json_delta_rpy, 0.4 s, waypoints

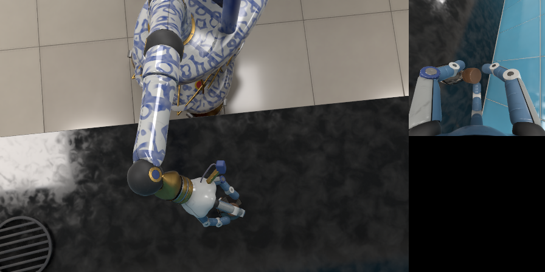R 404 517 240, -25 76 -61, 73 56 39, 42, tips 0 -34 146, 17 10 147, -29 17 147. Camera 406 438 1293, -9 -8 -99, -63 77 -1

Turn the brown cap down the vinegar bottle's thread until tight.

{"arm": {"position": {"x": 1.0, "y": 2.0, "z": 0.3}, "rotation": {"roll": 0.4, "pitch": 0.3, "yaw": 0.0}, "grip": 0.19, "thumb": {"thumb_x": 0.0, "thumb_y": 7.4, "thumb_z": 0.0}, "index": {"index_x": -7.8, "index_y": -4.7, "index_z": -0.8}, "middle": {"middle_x": 7.9, "middle_y": -4.8, "middle_z": -1.0}}}
